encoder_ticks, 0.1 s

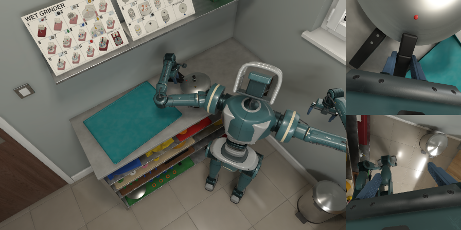R joints 34 104 -15 132 -68 97 -143, 275 -367 194, 0 0 -100, 0 -100 0, 110. L joints 96 121 -81 108 101 -105 -92, 188 561 149, 3 -16 -99, -99 -17 0, 32. Torso joints 355. Base. Camera -840 -97 1498, 46 33 -82, 49 -87 -7
2438,3228,1879,3544,1274,3153,422,110,3141,3429,1129,3272,3195,850,1002,32,355,0,0,2048

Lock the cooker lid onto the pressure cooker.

2439,3228,1882,3543,1276,3155,422,110,3096,3442,1130,3283,3203,893,990,0,353,0,0,2048
